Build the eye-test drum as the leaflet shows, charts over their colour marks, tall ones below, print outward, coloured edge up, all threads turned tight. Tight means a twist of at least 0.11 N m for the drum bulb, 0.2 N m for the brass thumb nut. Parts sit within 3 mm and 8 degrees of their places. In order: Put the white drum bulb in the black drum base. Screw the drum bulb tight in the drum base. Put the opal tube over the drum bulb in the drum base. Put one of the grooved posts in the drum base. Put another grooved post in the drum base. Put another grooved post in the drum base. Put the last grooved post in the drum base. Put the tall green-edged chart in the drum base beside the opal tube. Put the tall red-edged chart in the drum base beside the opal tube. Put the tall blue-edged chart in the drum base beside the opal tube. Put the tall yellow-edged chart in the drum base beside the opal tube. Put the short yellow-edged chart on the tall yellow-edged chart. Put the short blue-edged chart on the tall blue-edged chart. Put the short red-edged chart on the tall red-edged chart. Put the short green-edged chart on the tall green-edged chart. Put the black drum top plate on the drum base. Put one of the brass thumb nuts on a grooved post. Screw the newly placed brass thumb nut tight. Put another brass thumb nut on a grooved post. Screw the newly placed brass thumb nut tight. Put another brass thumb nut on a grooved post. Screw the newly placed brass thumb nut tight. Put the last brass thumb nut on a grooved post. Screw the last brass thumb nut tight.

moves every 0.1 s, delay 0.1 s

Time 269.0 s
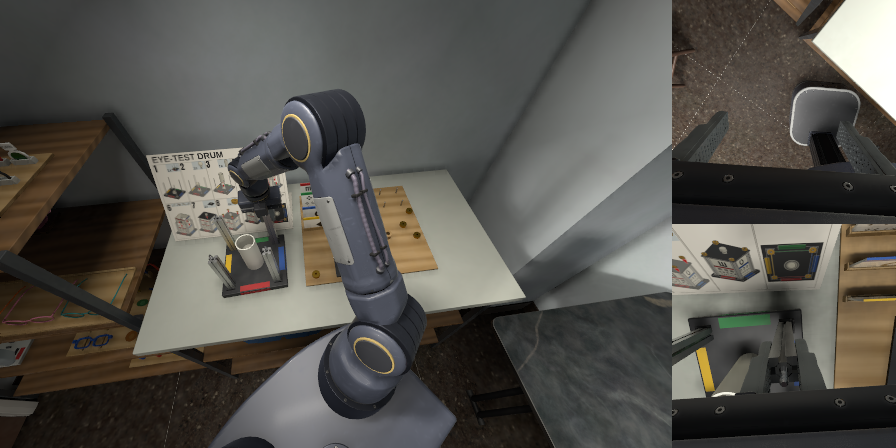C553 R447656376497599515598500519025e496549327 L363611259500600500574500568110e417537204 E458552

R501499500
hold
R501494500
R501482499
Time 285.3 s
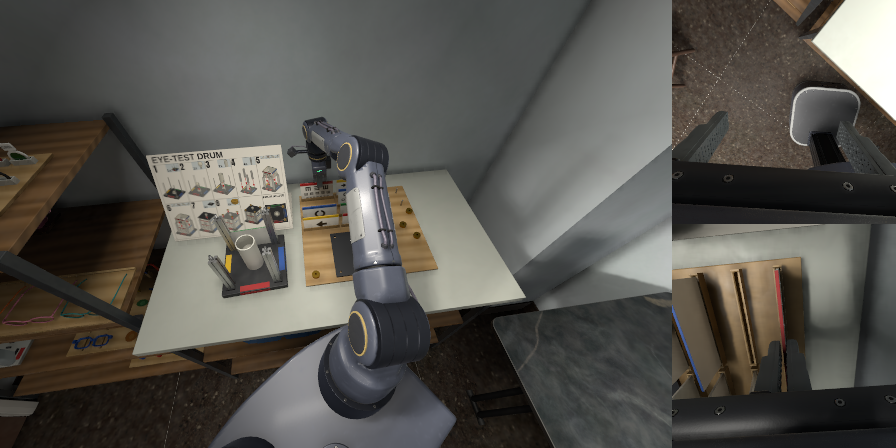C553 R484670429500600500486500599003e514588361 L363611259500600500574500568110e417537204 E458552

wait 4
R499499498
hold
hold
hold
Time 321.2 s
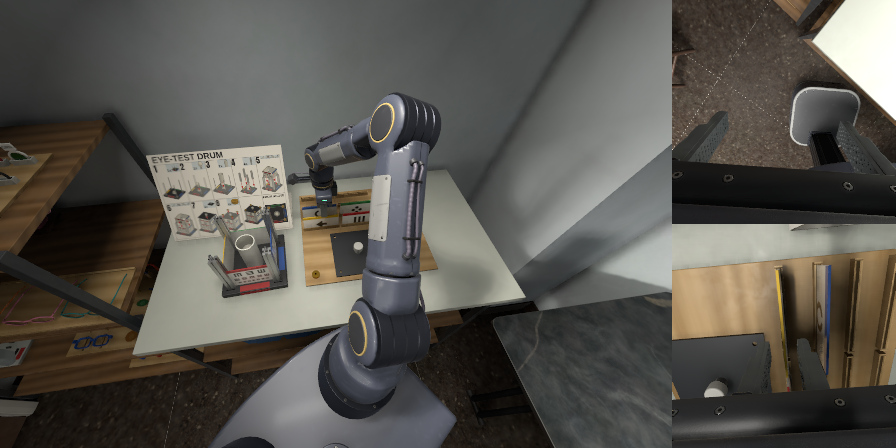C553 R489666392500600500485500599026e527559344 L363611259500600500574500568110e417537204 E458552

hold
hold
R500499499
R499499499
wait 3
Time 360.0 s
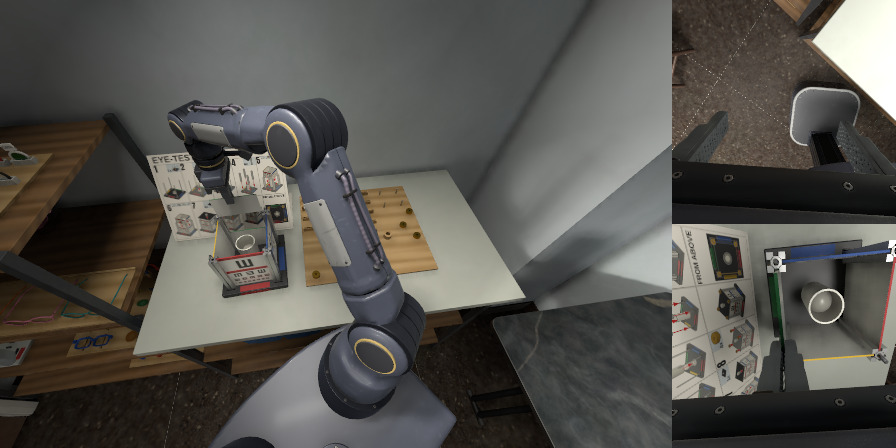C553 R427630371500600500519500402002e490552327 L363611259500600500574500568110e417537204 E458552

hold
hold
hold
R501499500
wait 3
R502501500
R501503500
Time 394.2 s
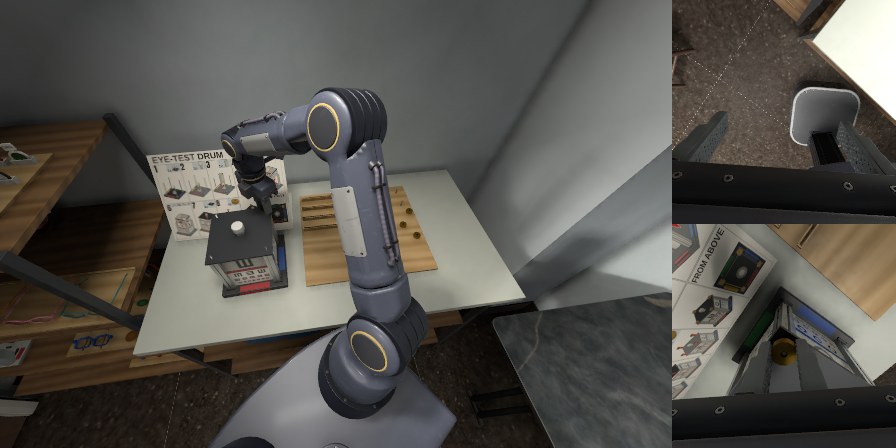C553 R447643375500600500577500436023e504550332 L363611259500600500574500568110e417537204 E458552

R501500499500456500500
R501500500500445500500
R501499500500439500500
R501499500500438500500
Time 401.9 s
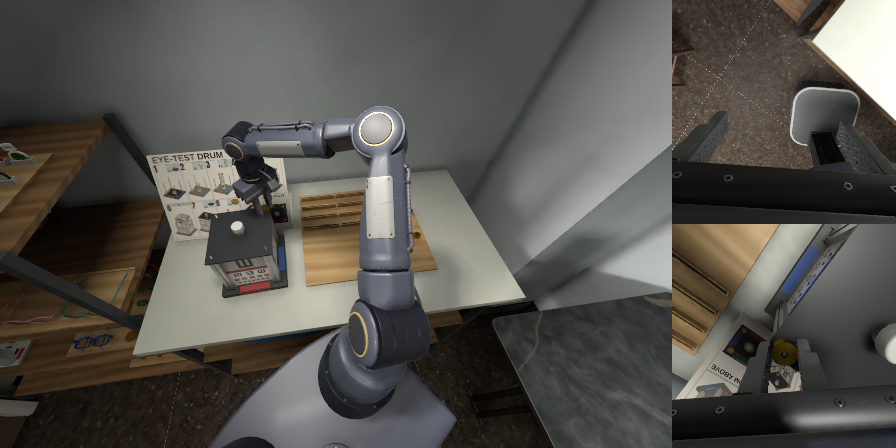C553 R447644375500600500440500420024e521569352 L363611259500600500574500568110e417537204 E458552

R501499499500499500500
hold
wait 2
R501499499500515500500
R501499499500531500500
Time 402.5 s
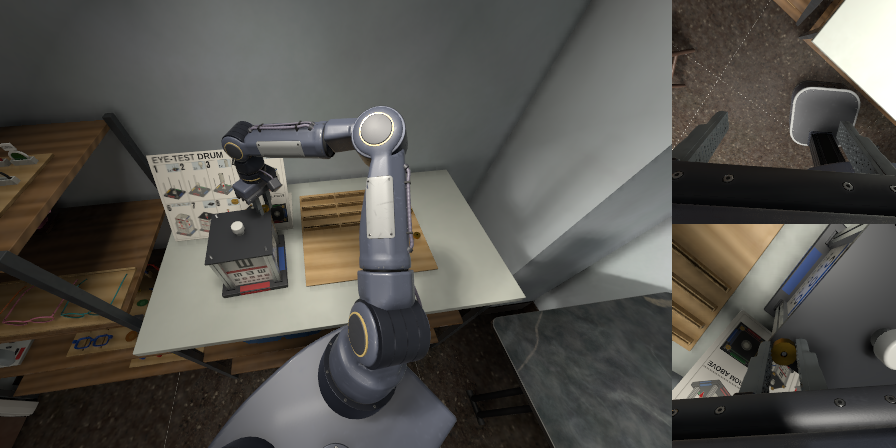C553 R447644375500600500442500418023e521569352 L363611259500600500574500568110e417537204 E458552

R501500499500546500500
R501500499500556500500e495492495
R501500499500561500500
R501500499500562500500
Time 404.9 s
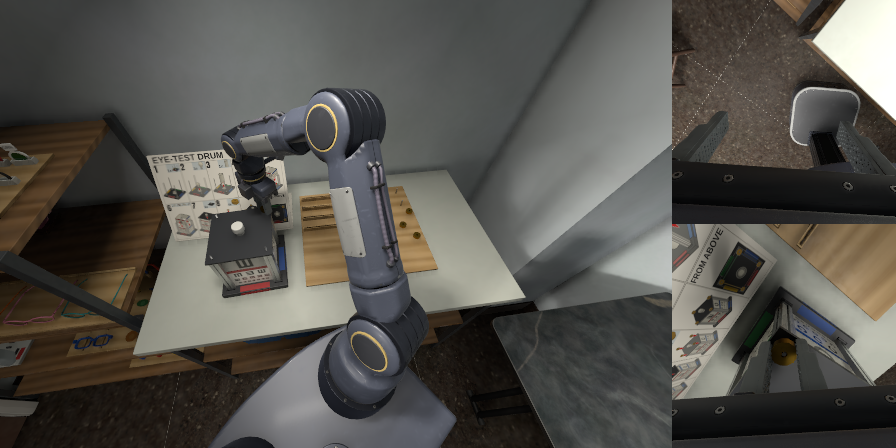C553 R447644375500600500575500434023e503550332 L363611259500600500574500568110e417537204 E458552

R501500499500459500500
R501500499500447500500
R501499500500442500500
R501499500500443500500
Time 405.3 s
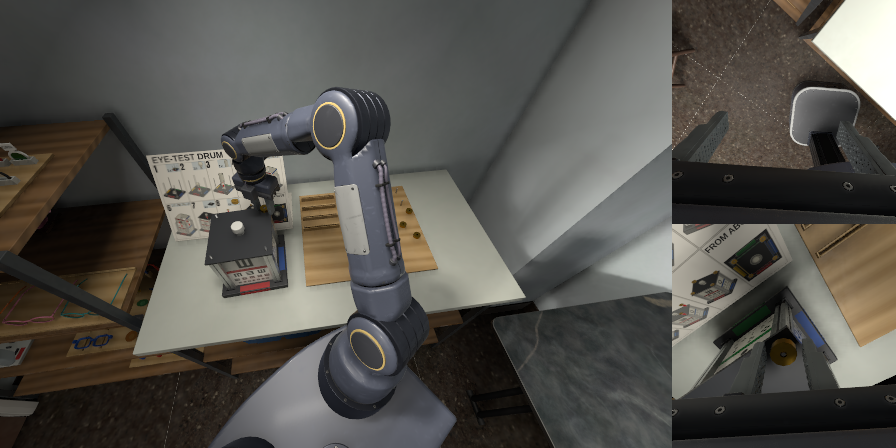C553 R447644375500600500597500475035e506551335 L363611259500600500574500568110e417537204 E458552

R501499500500442500500
R501499500500442500500
R501499499500443500500
R501499499500443500500e509508511
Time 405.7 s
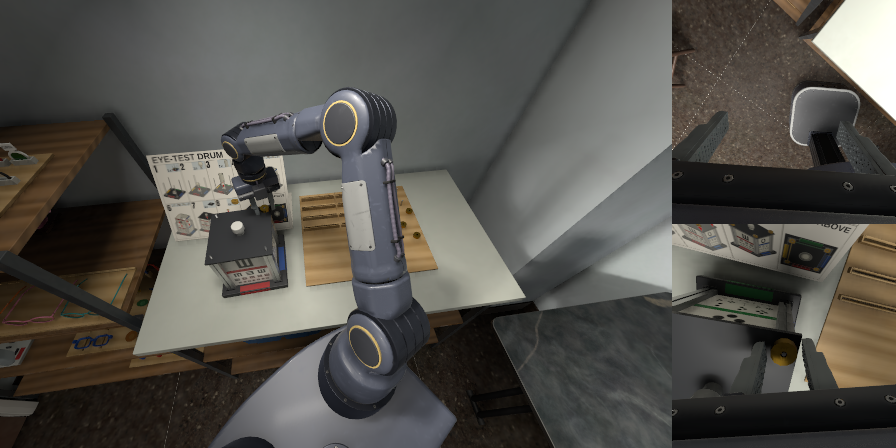C553 R447644375500600500585500553035e509553338 L363611259500600500574500568110e417537204 E458552

R501499499500443500500
R501499500500442500500
R500500500500442500500
R500500499500443500500
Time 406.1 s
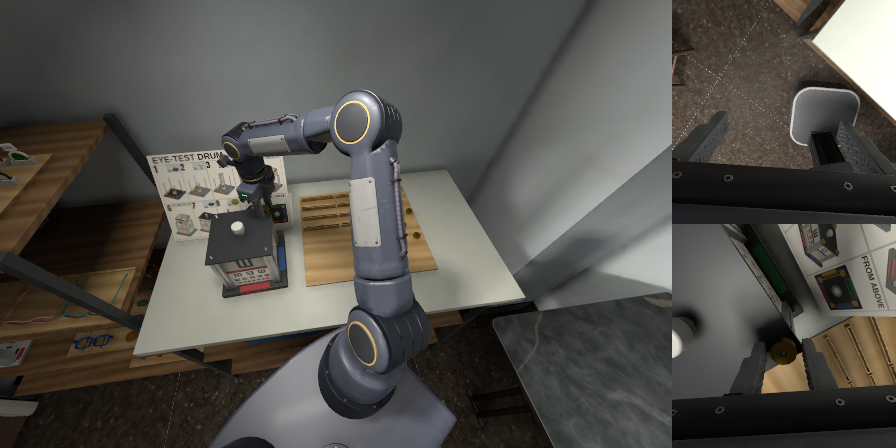C553 R447644375500600500519500598035e512556342 L363611259500600500574500568110e417537204 E458552

R501500499500444500500
R501499499501445500479
R501499499500454500500e507509508
R500499499500468500500
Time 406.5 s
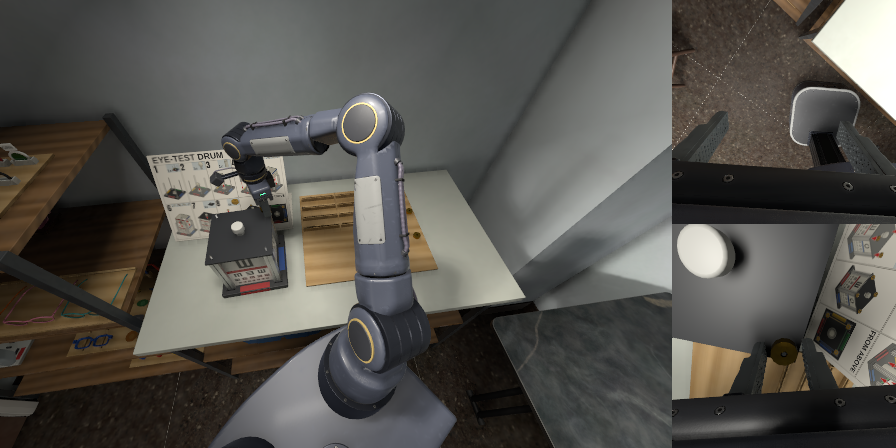C553 R447644375500600500443500582035e515559345 L363611259500600500574500568110e417537204 E458552

R501500500500483500500
hold
hold
hold
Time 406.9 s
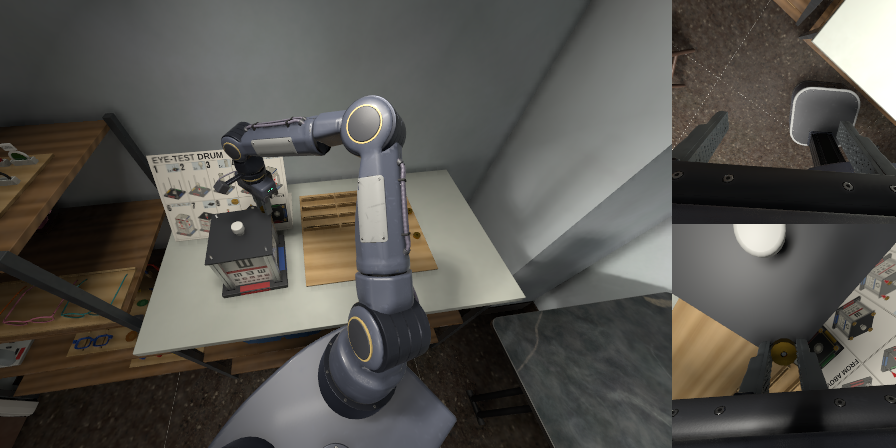C553 R447644375500600500421500561024e516561347 L363611259500600500574500568110e417537204 E458552

hold
hold
R501499499500514501500
R501499499500529501500
R501499499500544500500
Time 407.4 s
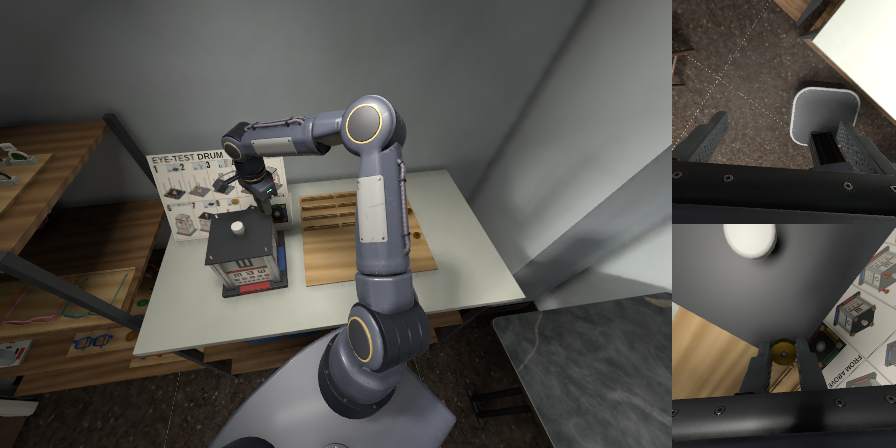C553 R447644375500600500430500571023e516561346 L363611259500600500574500568110e417537204 E458552

R501499499500553500500
R501499499500558500500
R501499499500559500500
R501499499500559500500e493495494
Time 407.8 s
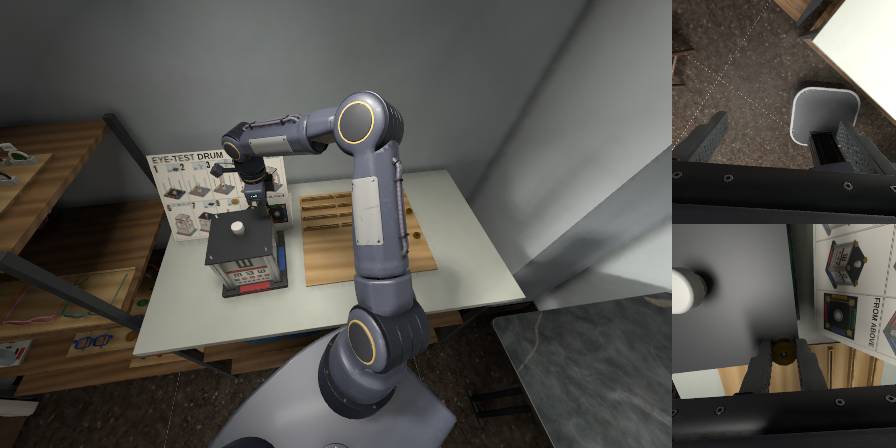C553 R447644375500600500496500600023e513557343 L363611259500600500574500568110e417537204 E458552

R501499499500560500500
R501499500500560500500
R501499500500559500500
R501499500500559500500
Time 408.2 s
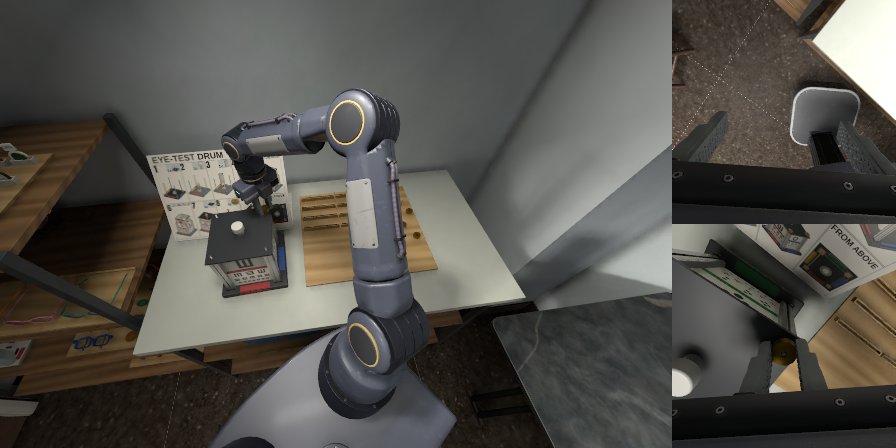C553 R447644375500600500572500569023e510555340 L363611259500600500574500568110e417537204 E458552

R501499500500559500500
R501499500500559500500
R501499500500560500500
R501499500500559500500e492496493
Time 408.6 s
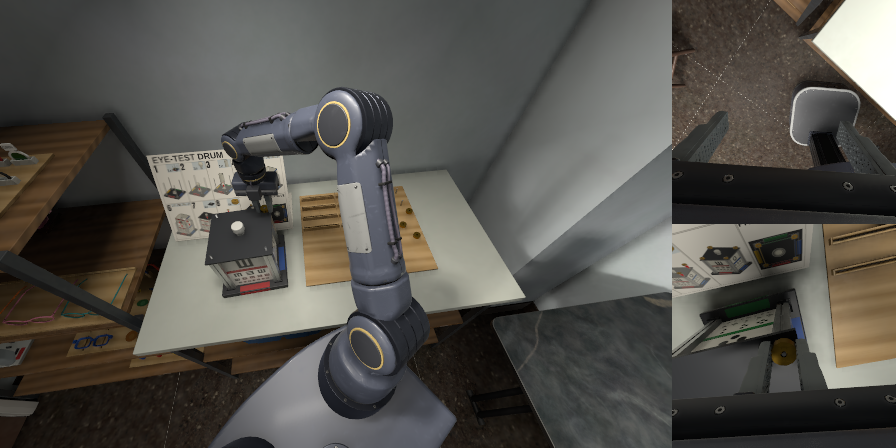C553 R447644375500600500600500492023e506552336 L363611259500600500574500568110e417537204 E458552

R501499500500559500500
R501499500500552500500
R501499500500547500500
R501499500500539500500
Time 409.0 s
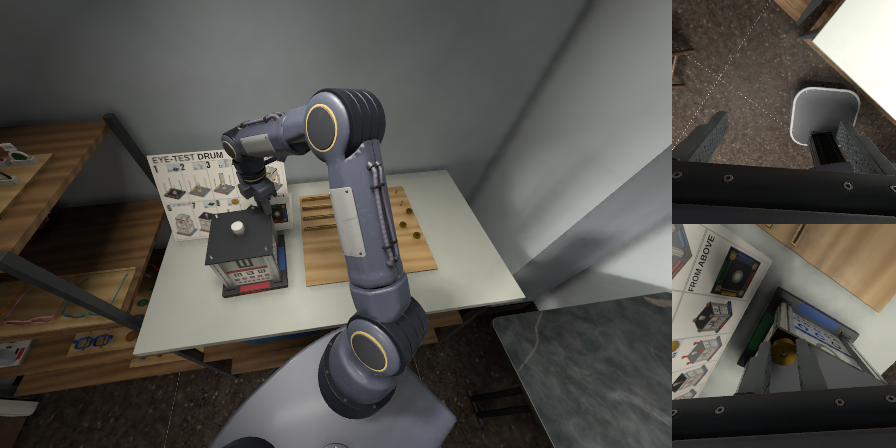C553 R447644375500600500565500424023e503550333 L363611259500600500574500568110e417537204 E458552

R501499500501529500500
R501499500501518500500
hold
hold
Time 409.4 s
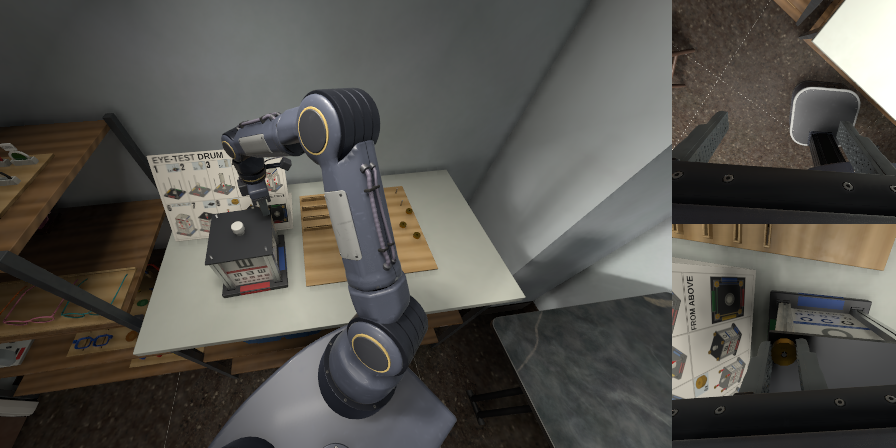C553 R447644375500600500536500407023e501549330 L363611259500600500574500568110e417537204 E458552

hold
R501499499500501500515
hold
hold
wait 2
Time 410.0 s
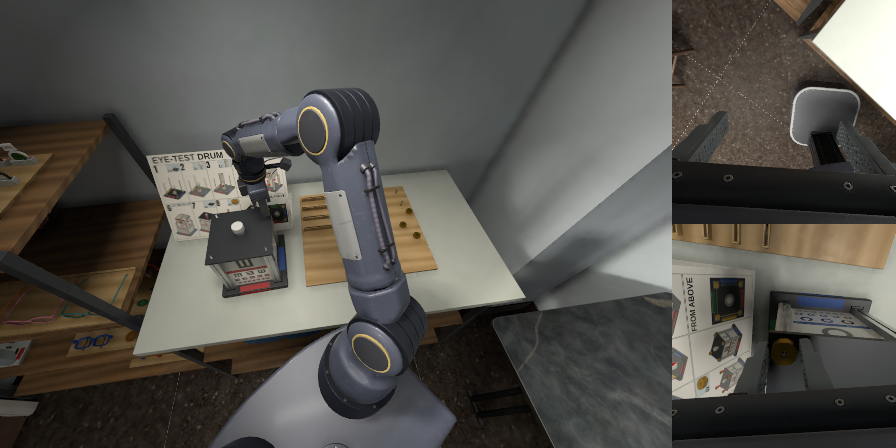C553 R447644375500600500535500406037e501549330 L363611259500600500574500568110e417537204 E458552

hold
R501494500
R502483500
R506478500
R513482501500498500500
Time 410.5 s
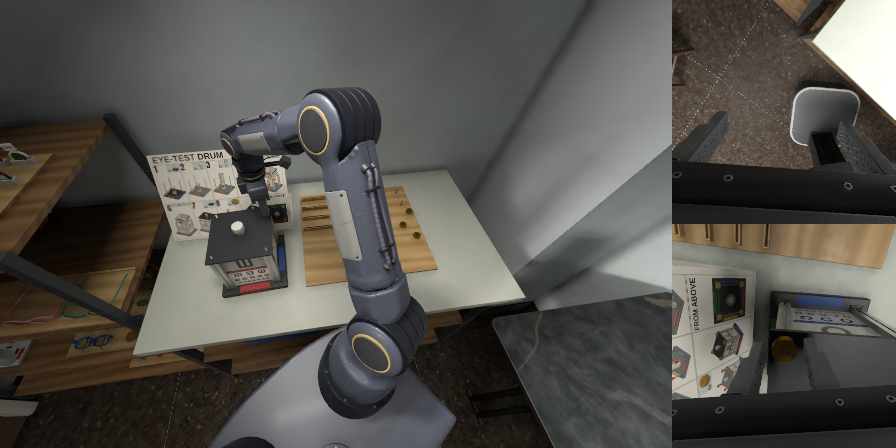C553 R447641375500600500535500406038e502548329 L363611259500600500574500568110e417537204 E458552

R525493503500495500508
R539504506500489500500
R550513508500481500500
R557519509500470500500
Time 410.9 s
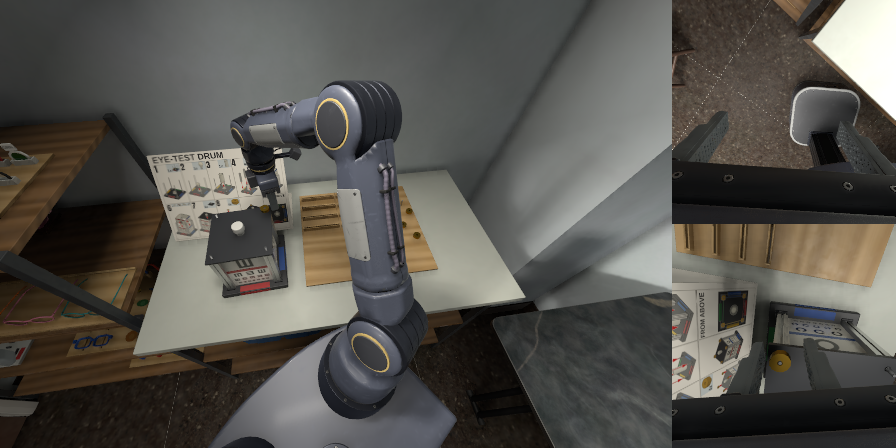C553 R456638376500600500542500409038e509545328 L363611259501600500574500568110e417537204 E458552

R559522509500463500500
R560523510500458500500
R558522510500457500500e531504506
R558522509500457500500
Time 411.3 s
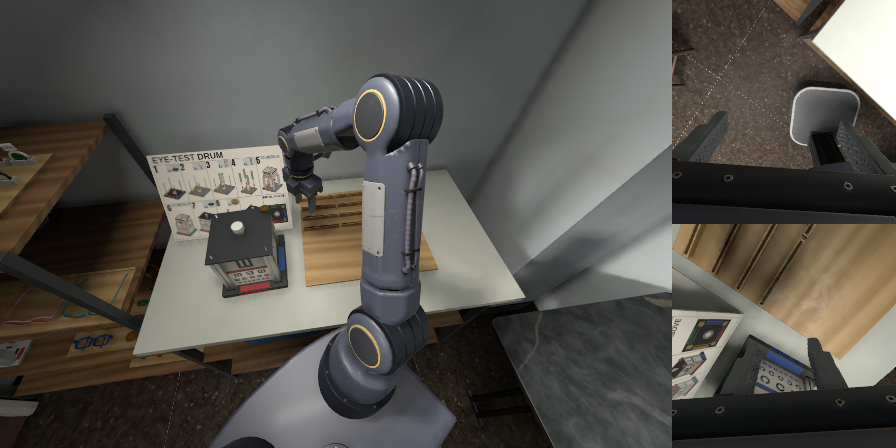C553 R480646380500600500580500439046e521545329 L363611259500600500574500568110e417537204 E458552

R560523509500456499500
R559522509500456499500
R558522509500457500500
R559522509501457500500
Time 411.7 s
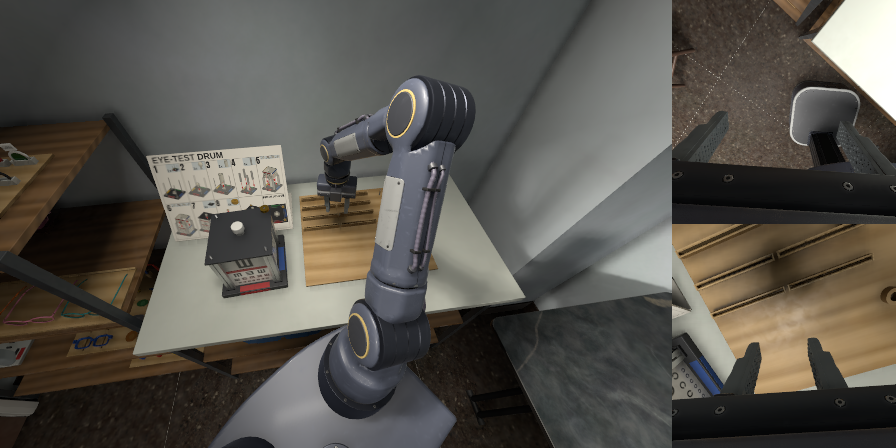C553 R504656385500600500600500497046e532547332 L363611259500600500574500568110e416537204 E458552

R559523509501456500500
R558522509500456499500
R559522509500457499500
R558522509500459500500
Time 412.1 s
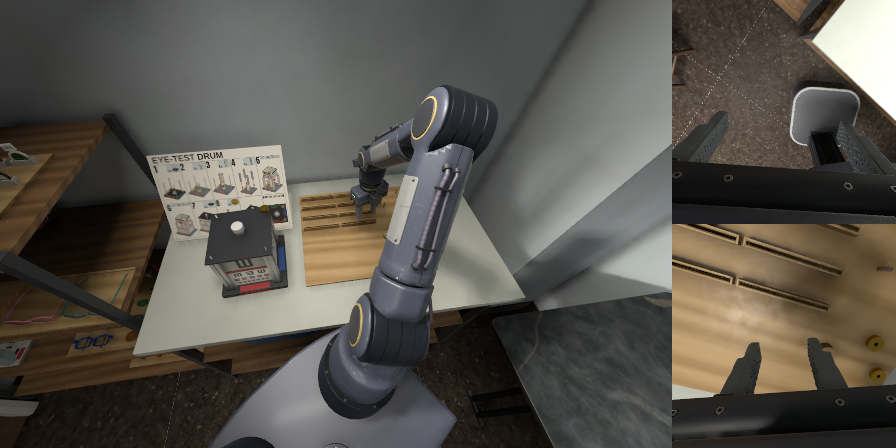C553 R528666389500600500583500556046e543552335 L363611259500600500574500568110e416537204 E458552

R558522509501464500500
R555521508501472500500
R550519507501481499500
R538514505500490499500
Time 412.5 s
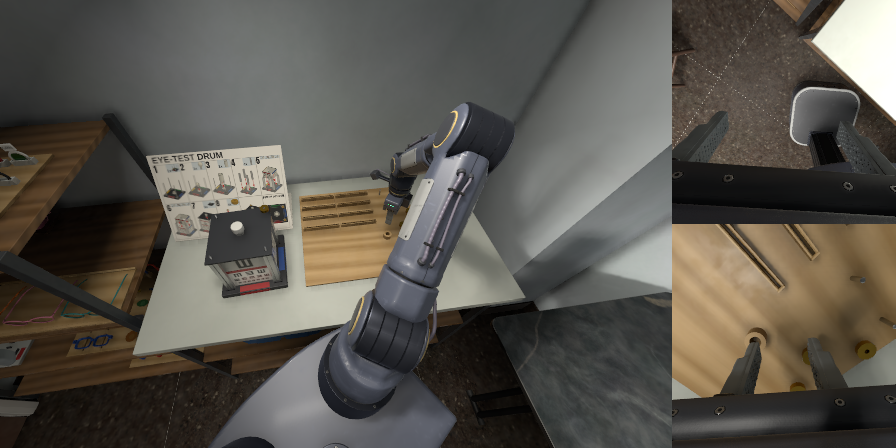C553 R551675393500600500546500589046e554561338 L363611259500600500574500568110e416537204 E458552

R525508503
R511503501
hold
hold
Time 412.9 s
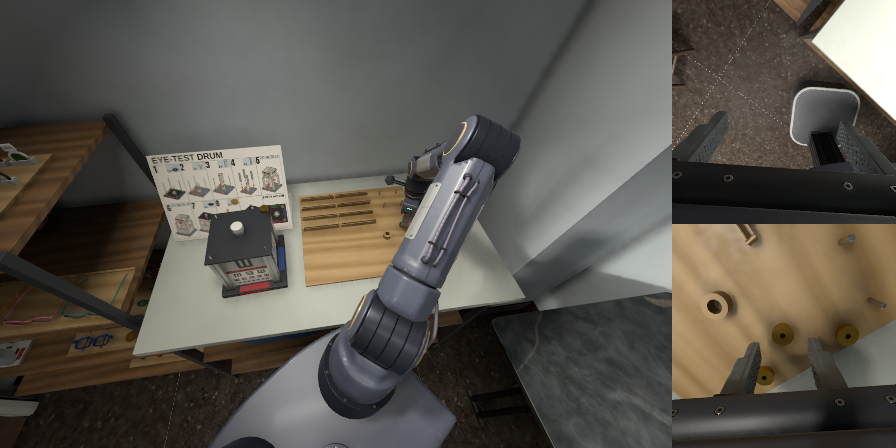C553 R563679394500600500538500593046e559566339 L363611259500600500574500568110e416537204 E458552

hold
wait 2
R498498498
hold
hold
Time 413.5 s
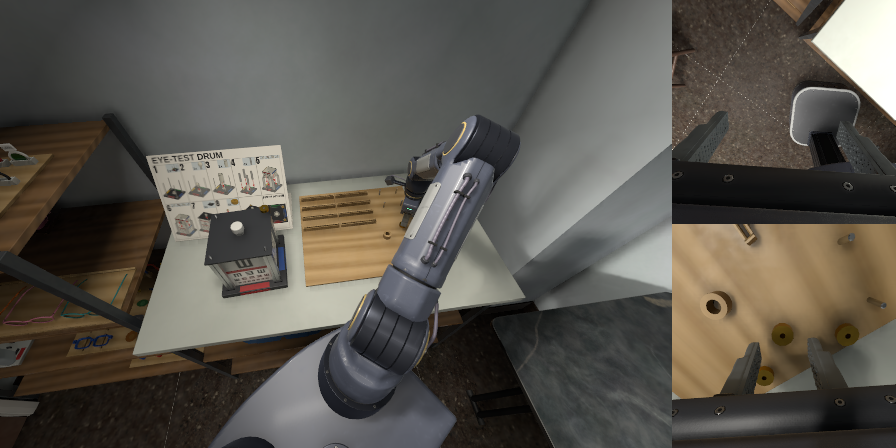C553 R562679394500600500538500593046e559565339 L363611259500600500574500568110e416537204 E458552

hold
R499509499e505507503
R498519499e506513507
R498523499e504515509
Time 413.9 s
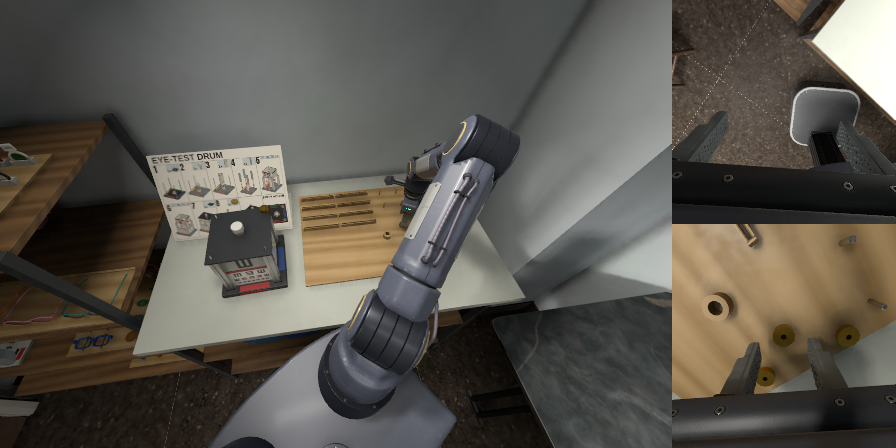C553 R562681395501600500538500593046e560566339 L363611259500600500574500568110e416537204 E458552

R499519500501500500468e501512508
R500512500e500508505
R500505499
hold
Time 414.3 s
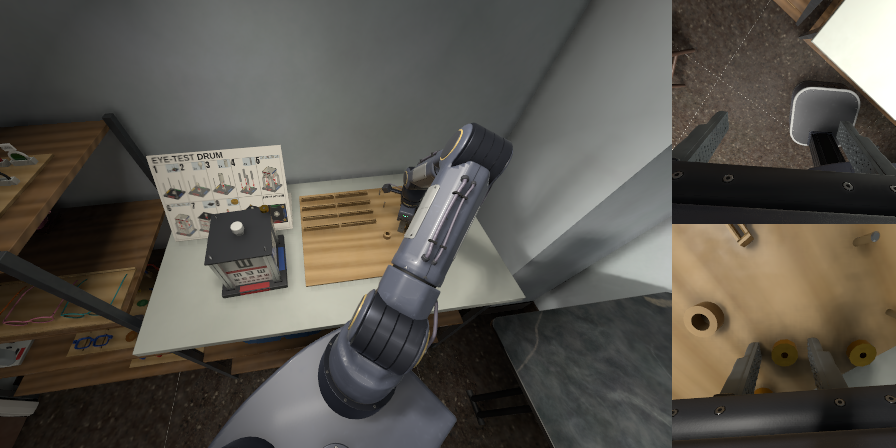C553 R561689395500600500538500593046e561571343 L363611259500600500574500568110e416537204 E458552

hold
hold
hold
hold
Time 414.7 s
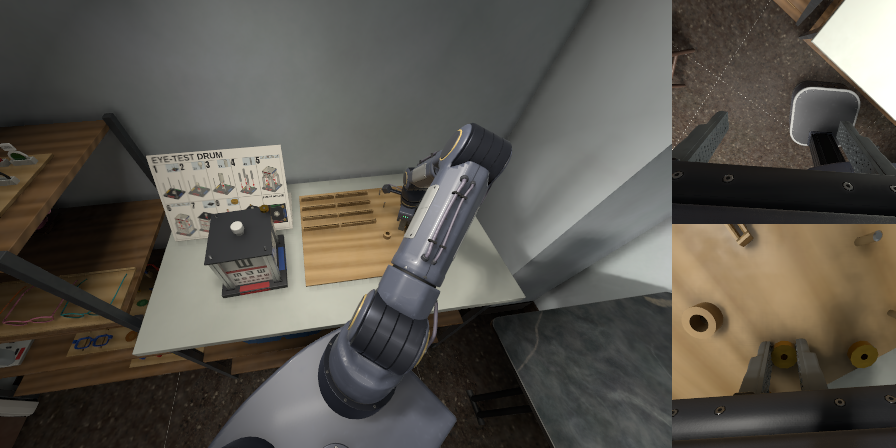C553 R561689395500600500538499593023e561571343 L363610259500600500574500568110e416537204 E458552

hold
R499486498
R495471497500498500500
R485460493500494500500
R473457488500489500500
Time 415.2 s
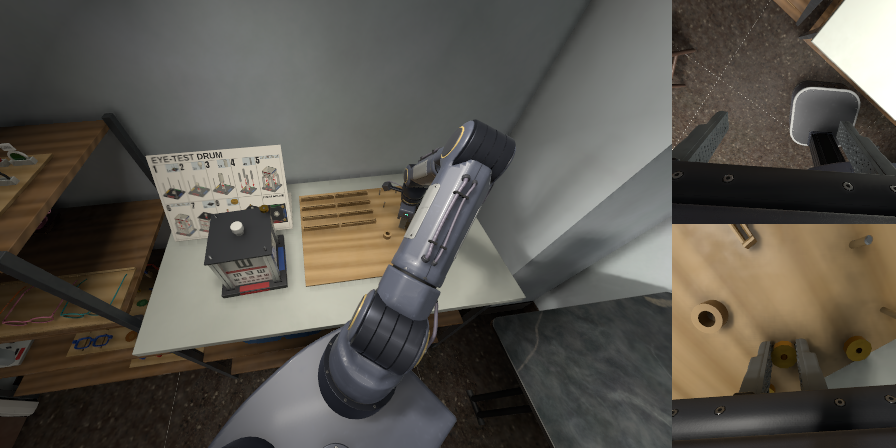C553 R561684394500600500537499593023e560567340 L363610259500600500574500568110e416537204 E458552

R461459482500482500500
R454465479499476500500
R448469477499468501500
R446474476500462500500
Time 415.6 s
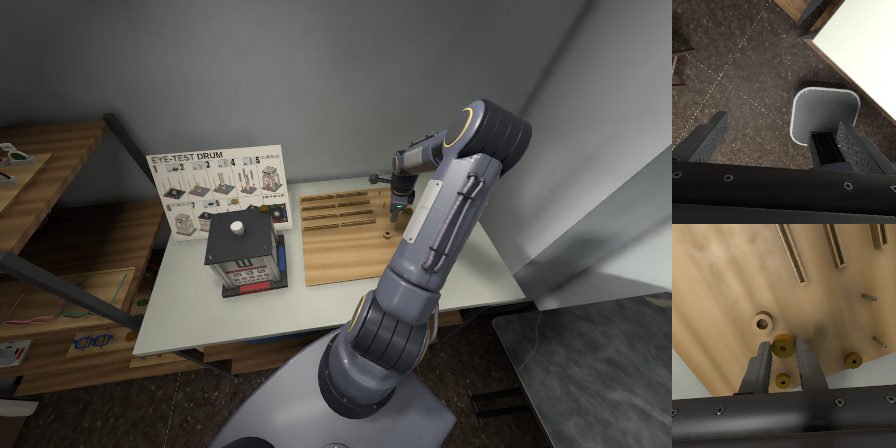C553 R546668388501600501514499599024e554555332 L363611259500600500574500568110e416537204 E458552

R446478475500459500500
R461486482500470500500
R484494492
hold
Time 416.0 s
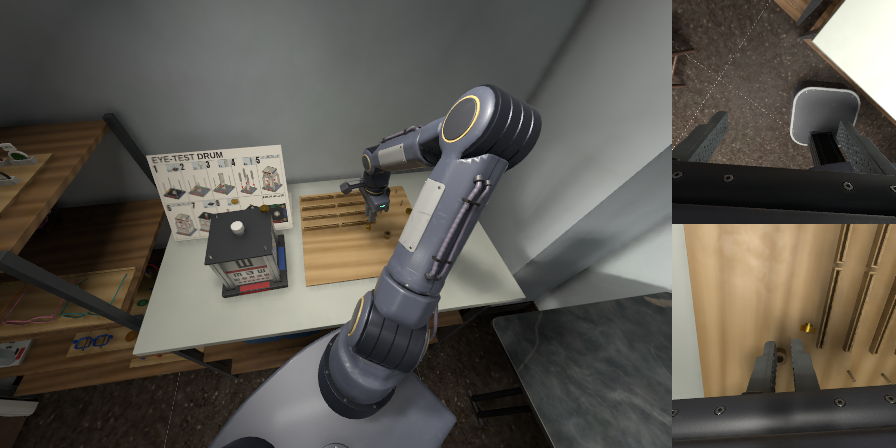C553 R526659379501600501464499593014e550548326 L363611259500600500574500568110e417537204 E458552

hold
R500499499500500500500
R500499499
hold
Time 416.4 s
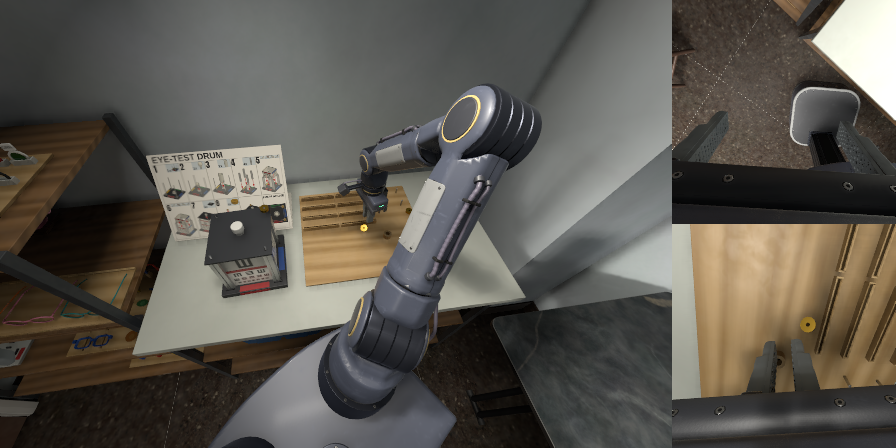C553 R525659379500600501462500592014e549548325 L363611259500600500574500568110e416537204 E458552

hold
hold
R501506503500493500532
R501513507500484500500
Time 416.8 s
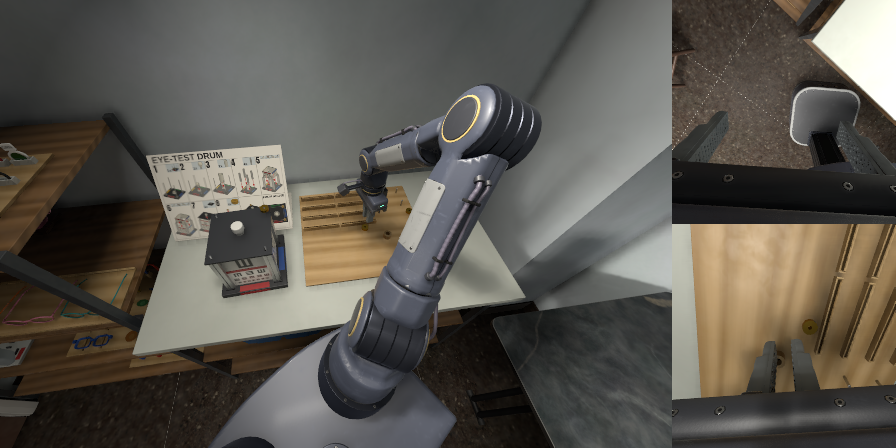C553 R525659379501600501462500592014e549548325 L363611259500600500574500568110e416537204 E458552

R502516509500475500500
R501516509500467500500
R501516509500462500500
R502515509500462500500
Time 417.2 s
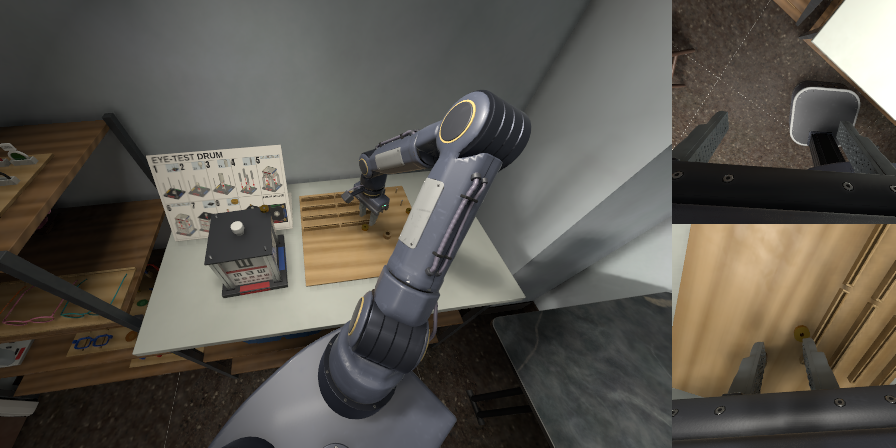C553 R525665383500600500434500575044e551553331 L363611259500600500574500568110e416537204 E458552

R502515509500461500500
R502516509500460500500
R501516509501462500500
R501514509501466500500
